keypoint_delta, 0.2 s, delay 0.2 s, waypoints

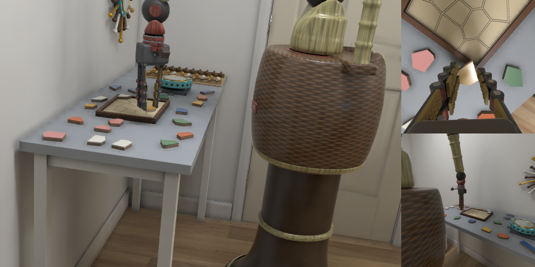R -120 386 1482, 0 100 -1, 84 0 54, 33. Base. Camera 457, 3 30 95, 99 -10 0

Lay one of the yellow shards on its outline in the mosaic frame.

R494499543524501487475500518 B500500500
